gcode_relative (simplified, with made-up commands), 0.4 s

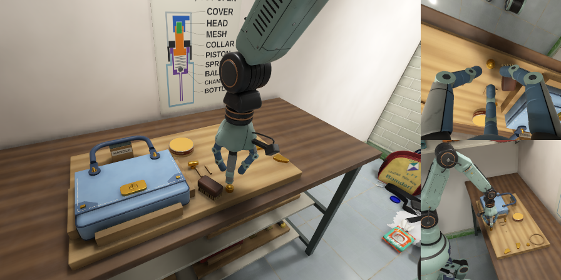R 347 31 95, 0 0 -100, 16 99 0, 36, tips 0 -26 146, 22 13 147, -22 13 146. Base. Camera 12 278 462, 73 -40 -56, -45 -89 4

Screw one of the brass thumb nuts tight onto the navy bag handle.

G91 G1 X-1.0 Y-0.5 Z-16.6 A0.0 B0.0 C0.0 S36.1
